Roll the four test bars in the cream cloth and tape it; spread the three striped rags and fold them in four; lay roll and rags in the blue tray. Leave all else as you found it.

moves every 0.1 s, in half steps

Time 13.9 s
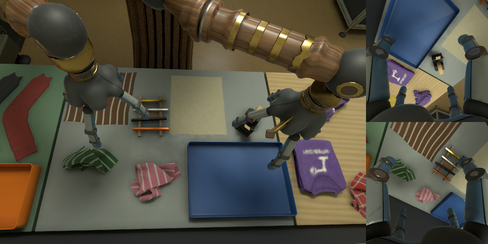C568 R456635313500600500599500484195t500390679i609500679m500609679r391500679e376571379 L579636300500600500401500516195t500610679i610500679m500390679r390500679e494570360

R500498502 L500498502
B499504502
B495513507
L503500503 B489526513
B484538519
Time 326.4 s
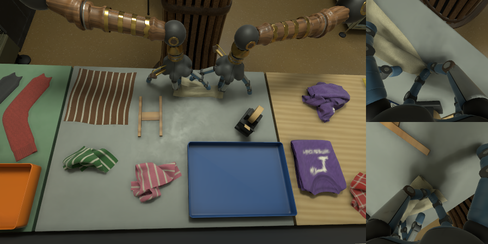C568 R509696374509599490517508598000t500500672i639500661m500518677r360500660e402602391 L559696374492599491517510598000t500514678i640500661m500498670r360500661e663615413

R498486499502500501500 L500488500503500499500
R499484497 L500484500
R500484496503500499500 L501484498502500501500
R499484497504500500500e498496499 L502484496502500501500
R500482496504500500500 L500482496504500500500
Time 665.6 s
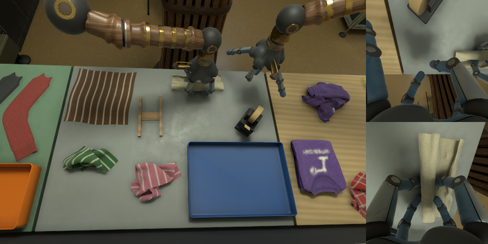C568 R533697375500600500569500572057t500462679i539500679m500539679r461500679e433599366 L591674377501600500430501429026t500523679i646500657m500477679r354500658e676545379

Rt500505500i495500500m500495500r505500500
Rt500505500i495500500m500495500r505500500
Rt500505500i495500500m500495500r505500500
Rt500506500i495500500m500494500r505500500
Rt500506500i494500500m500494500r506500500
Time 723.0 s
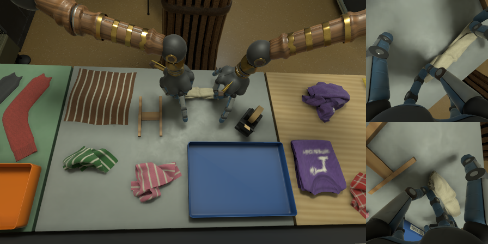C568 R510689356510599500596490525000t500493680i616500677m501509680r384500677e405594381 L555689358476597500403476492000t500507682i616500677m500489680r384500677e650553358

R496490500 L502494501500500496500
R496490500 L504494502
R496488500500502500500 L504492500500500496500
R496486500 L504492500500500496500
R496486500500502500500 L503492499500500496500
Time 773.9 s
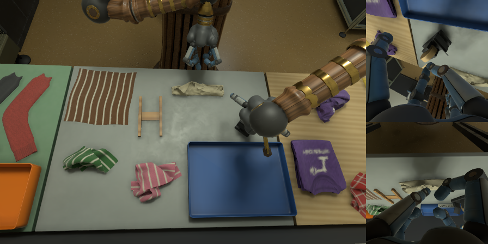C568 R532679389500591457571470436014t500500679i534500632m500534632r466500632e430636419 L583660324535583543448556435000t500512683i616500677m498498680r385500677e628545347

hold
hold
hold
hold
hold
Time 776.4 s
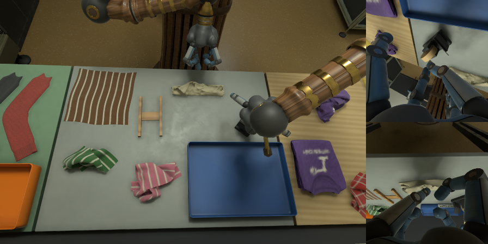C568 R532679389500591458571470436014t500500679i534500632m500534632r466500632e430637419 L583659323535583544448556435000t500512683i616500677m498498680r385500677e628545347

hold
hold
hold
hold
hold
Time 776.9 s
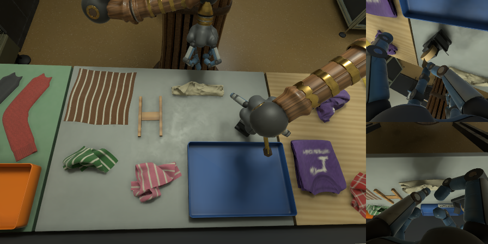C568 R532679389500591458571470436014t500500679i534500632m500534632r466500632e430637419 L583659323535583543448556435000t500512683i616500677m498498680r385500677e628545347

hold
hold
hold
hold
hold
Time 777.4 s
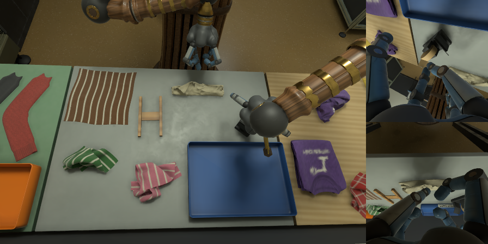C568 R532679389500591458571470436014t500500679i534500632m500534632r466500632e430637419 L583659323535583544448556435000t500512683i616500677m498498680r385500677e628545347

hold
hold
hold
hold
hold
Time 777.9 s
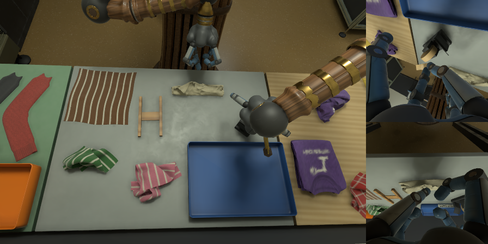C568 R532679389500591458571470436014t500500679i534500632m500534632r466500632e430637419 L583659323535583544448556435000t500512683i616500677m498498680r385500677e628545347

hold
hold
hold
hold
hold
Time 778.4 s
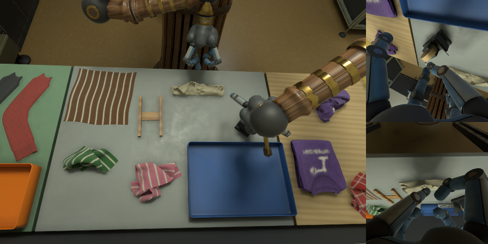C568 R532679389500591458571470436014t500500679i534500632m500534632r466500632e430637419 L583659323535583544448556435000t500512683i616500677m498498680r385500677e628545347

hold
hold
hold
hold
hold
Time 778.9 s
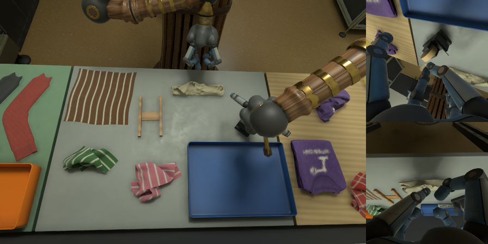C568 R532679389500591458571470436014t500500679i534500632m500534632r466500632e430637419 L583659323535583544448556435000t500512683i616500677m498498680r385500677e628545347

hold
hold
hold
hold
hold
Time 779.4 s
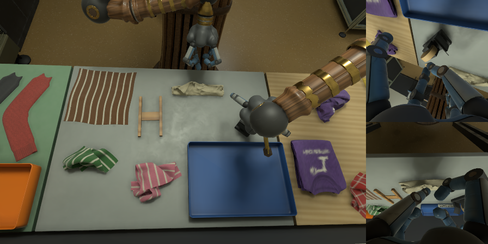C568 R532679389500591458571470436014t500500679i534500632m500534632r466500632e430637419 L583659323535583544448556435000t500512683i616500677m498498680r385500677e628545347

hold
hold
hold
hold
hold
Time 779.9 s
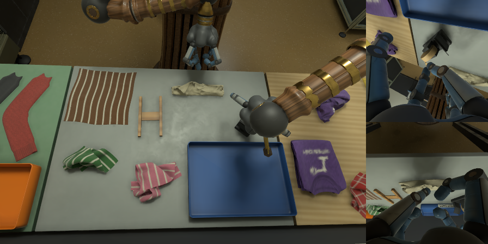C568 R532679389500591458571470436014t500500679i534500632m500534632r466500632e430637419 L583659323535583544448556435000t500512683i616500677m498498680r385500677e628545347

hold
hold
hold
hold
hold
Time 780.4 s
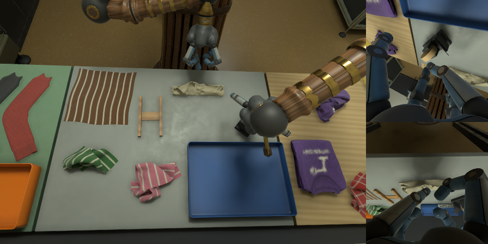C568 R532679389500591458571470436014t500500679i534500632m500534632r466500632e430637419 L583659323535583544448556435000t500512683i616500677m498498680r385500677e628545347

hold
hold
hold
hold
hold
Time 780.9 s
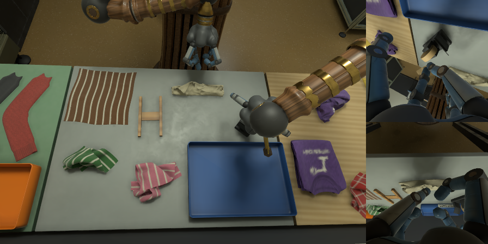C568 R532679389500591458571470436014t500500679i534500632m500534632r466500632e430637419 L583659323535583544448556435000t500512683i616500677m498498680r385500677e628545347

hold
hold
hold
hold
hold
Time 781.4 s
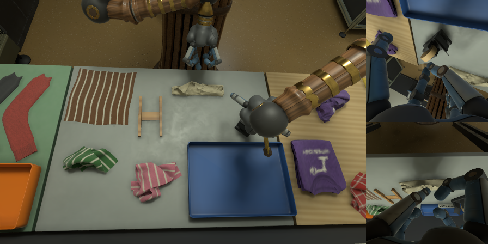C568 R532679389500591458571470436014t500500679i534500632m500534632r466500632e430637419 L583659323535583544448556435000t500512683i616500677m498498680r385500677e628545347

hold
hold
hold
hold
hold
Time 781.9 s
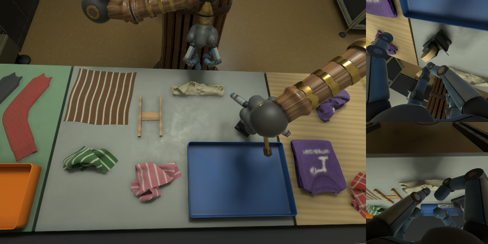C568 R532679389500591458571470436014t500500679i534500632m500534632r466500632e430637419 L583659323535583543448556435000t500512683i616500677m498498680r385500677e628545347

hold
hold
hold
hold
hold
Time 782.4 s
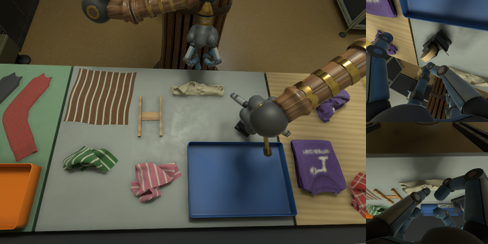C568 R532679389500591458571470436014t500500679i534500632m500534632r466500632e430637419 L583659323535583543448556435000t500512683i616500677m498498680r385500677e628545347

hold
hold
hold
hold
hold
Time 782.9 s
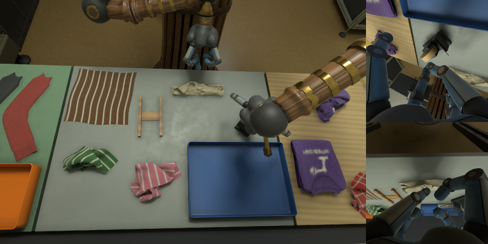C568 R532679389500591458571470436014t500500679i534500632m500534632r466500632e430637419 L583659323535583544448556435000t500512683i616500677m498498680r385500677e628545347

hold
hold
hold
hold
hold
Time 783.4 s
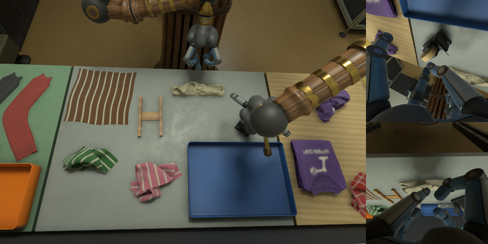C568 R532679389500591458571470436014t500500679i534500632m500534632r466500632e430637419 L583659323535583544448556435000t500512683i616500677m498498680r385500677e628545347

hold
hold
hold
hold
hold
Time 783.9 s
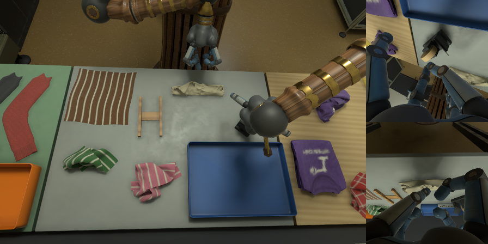C568 R532679389500591458571470436014t500500679i534500632m500534632r466500632e430637419 L583659323535583544448556435000t500513684i616500677m498498680r385500677e628545347

hold
hold
hold
hold
hold
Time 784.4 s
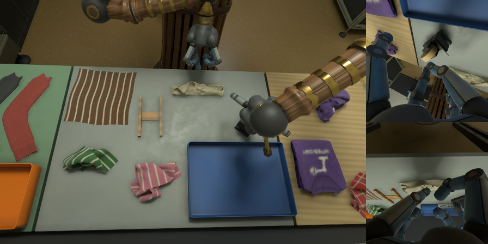C568 R532679389500591457571470436014t500500679i534500632m500534632r466500632e430637419 L583659323535583544448556435000t500513684i616500677m498498680r385500677e628545347

hold
hold
hold
L497498503
L489498506500496500500t500469482m502531479
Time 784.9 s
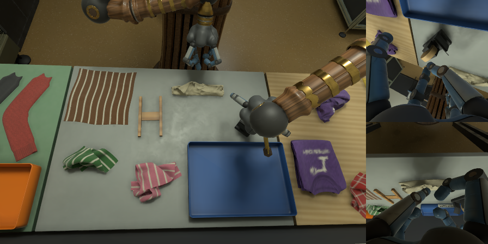C568 R532679389500591458571470436014t500500679i534500632m500534632r466500632e430637419 L583659323535583544448556435000t500513684i616500677m498499680r385500677e628545347

L479498509501492498500t500473485i499500501m502525484
L471498512503490499500t500476488m502521488
L463500517503488499500t500478489m502518490
L459500520503486497500t500480490m502516491e474514494
L458500522503486497500t500482491m502515492e473512493
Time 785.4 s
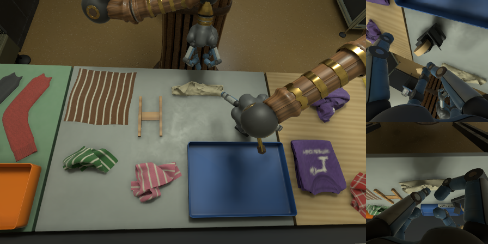C568 R532679389500591458571470436014t500500679i534500632m500534632r466500632e430637419 L575659327532581549456558432000t500512684i615500678m498496681r385500677e624548346

L460498523503486499500t500483491m502514492e477514493
L460498524504486500500i501500500m502514493e482516497
L461500527504484500500t500484492m502513494e484520498
L462506530505480498500i501500499e487522501
L461512536507480499500r499500500e488530502
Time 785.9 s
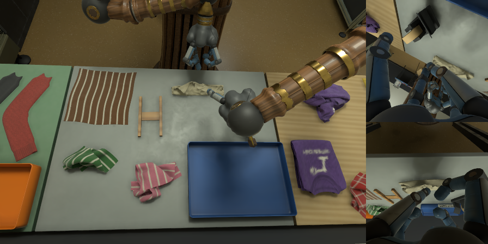C568 R532679389500591457571470436014t500500679i534500632m500534632r466500632e430637419 L563660334525579556468562428000t500511684i616500677m497495682r385500677e620552345

L459514537506480500500i502500499m503513493r498500499e487528499
L456518543506482500500r498500499
L460520544506482500500t500486493i503500499r498500499
L465522544506482500500r498500499
L469524543506480500500r498500499e498530506
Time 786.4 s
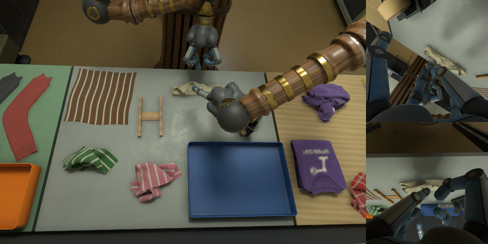C568 R532679389501591458571470436014t500500679i534500632m500534632r466500632e430638419 L552665345515575565481566428000t500511683i619500676m497495682r382500676e618559346

L472524541506480500500i501500499m503513494r498500499
L480524537506480500500
L485524537504484500500i501500499
L488524534503488499500
L491528533501490498500i501500500r499500500
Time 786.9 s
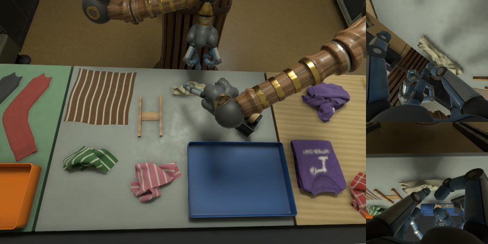C568 R532679389500591458571470436014t500500679i534500632m500534632r466500632e430637419 L546672355505572570493570429000t500512684i620500675m497496681r380500675e620567348

L491530533501490498500e501520507
L491528533500490500500e502516505
L495526528501492498500
L497522523501494498500
L498516516500494500500
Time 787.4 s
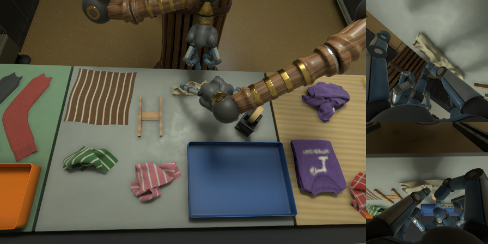C568 R532679389500591457571470436014t500500679i534500632m500534632r466500632e430637419 L544680362501571571500571429000t500512684i621500675m497496681r379500675e621571350

L498508510
hold
hold
hold
hold
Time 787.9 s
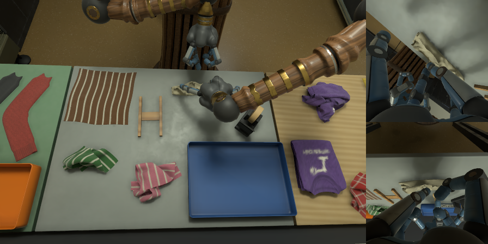C568 R532679389500591458571470436014t500500679i534500632m500534632r466500632e430637419 L544681363500571571501571429000t500512684i620500675m497496681r379500675e622572351

hold
hold
hold
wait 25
L501494503
L503488503
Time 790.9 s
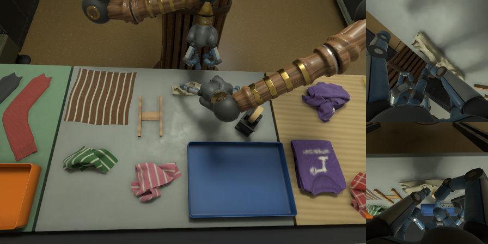C568 R532679389500591458571470436014t500500679i534500632m500534632r466500632e430637419 L544680363500571571501571429000t500512684i620500675m497496681r379500675e622572351

L502486505
L503488508
L504494510
L505500513
L503502519
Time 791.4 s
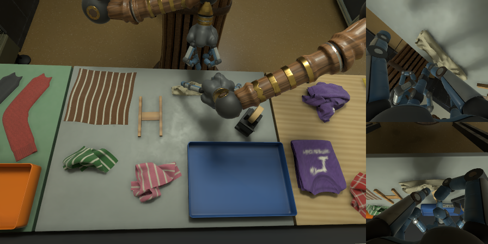C568 R532679389500591458571470436014t500500679i534500632m500534632r466500632e430637419 L545679366500571570501570429000t500512684i620500675m497496681r379500675e624571351

L504502521e504500502
L505502519e504500502
L504502517e502500501
hold
hold
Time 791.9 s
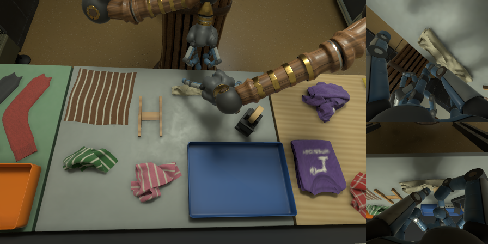C568 R532679389500591457571470436014t500500679i534500632m500534632r466500632e430637419 L546679369500571571501571429000t500512684i620500675m497496681r379500675e626571351

hold
hold
R504502502 L498502504500506500500
R507506499497498501500 L498504506500514500500
R510510498497498503500 L495506507500520500500
R512510496497498503500 L493508506500522500500
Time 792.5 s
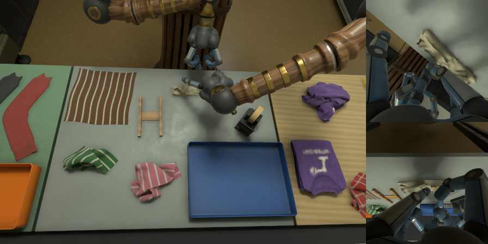C568 R533680388500590456572470437014t500500679i534500632m500534632r466500632e432637419 L546681370506571570494571429000t500512684i620500675m497496681r379500675e622571350

R514512497497496503500 L493510506500524500500
R514512497497496503500 L494510504498524499500e451502488
R513514495 L495510502498520499500e454502490
R513514495 L496512500500516500500e461508495
R514514493 L498514499500514500500
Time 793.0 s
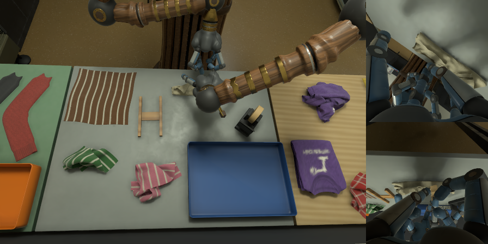C568 R537684386499589455574470439014t500500679i534500632m500534632r466500632e436639419 L544684370520571568481571432000t500512684i620500675m497496681r379500675e611573348

R512514492 L499514497500514500500
R511512494 L498512495498512499500
R509508495 L496508498498510499500
R505504498 L500504500
hold
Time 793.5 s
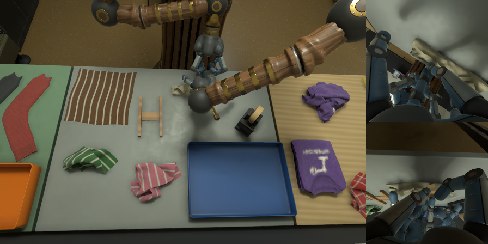C568 R539687384499589455574470439014t500500679i534500632m500534632r466500632e438640419 L544687369526571566474571434000t500512684i620500675m497496681r379500675e605574348

L501500503500500500500
hold
hold
R505502498
R510506491
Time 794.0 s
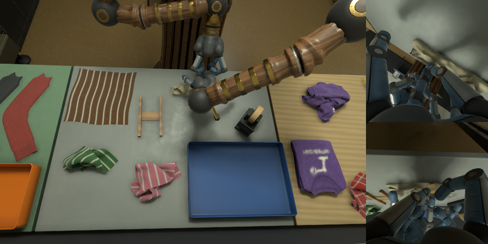C568 R540688384499589455574470439014t500500679i534500632m500534632r466500632e438640419 L544687369527571566474571434000t500512684i620500675m497496681r379500675e605575348

R514510488 L500500504
R512514488
R511518489 L500500504
R506520490 L500500504
R504520491
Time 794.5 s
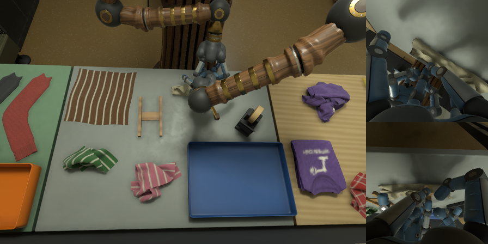C568 R543692380499589455574470439014t500500679i534500632m500534632r466500632e441641420 L544687369527571566474571434000t500512684i620500675m497496681r379500675e605575348

R501520492e500502506
R500516494
R502512496
R499510497
R499508497t500499500
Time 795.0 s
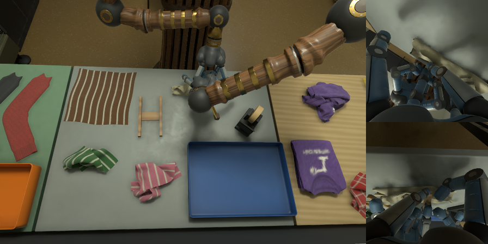C568 R543696379499589455574470439014t500500679i534500632m500534632r466500632e441641421 L544687370527571566474571434000t500512684i620500675m497496681r379500675e605575348

R501506498
R501504498
hold
hold
Rt500498501
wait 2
Rt500498501 Lt500487493i503500498m503510495r497500498
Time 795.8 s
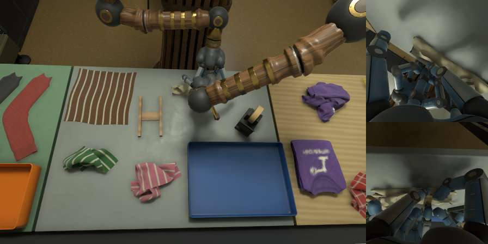C568 R543697378499589455574470439014t500501678i534500632m500534632r466500632e441641420 L544687370527571566474571434000t500512684i621500675m497496681r379500675e605575348

L500500500t500495496i512500493m503502498r488500493
Rt500497502 L499498497t500502495i518500488m503488501r482500488
L499496497t500507497i519500487m503488499r481500487
L498494495t500506497i514500489m503481499r485500489
L497492492t500503497i509500493m501490498
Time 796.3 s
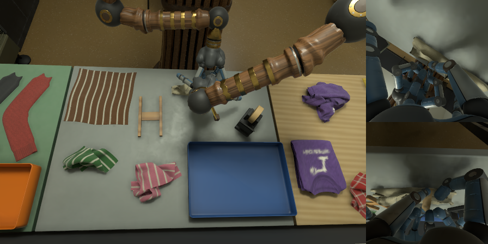C568 R543697378499589455574470439014t500501678i534500632m500534632r466500632e441641420 L544687368526571566474571434016t500519680i643500660m500484680r355500659e605575348

L496488490m500496499
L496486490
L495482487t500498499m500501500r499500499e492486494
L494480484m500501500
L494480484t500498500
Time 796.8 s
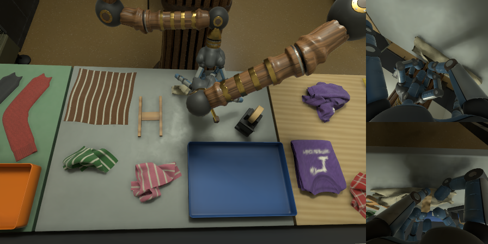C568 R543697378499589455574470439014t500500679i534500632m500534632r466500632e441641420 L542682364526571566474571434015t500517677i646500657m500483679r356500659e603572347

Rt500497502 L496484488t500499501r498500498
hold
Rt500496502 L500498500t500500501
Rt500500499
Rt500499500
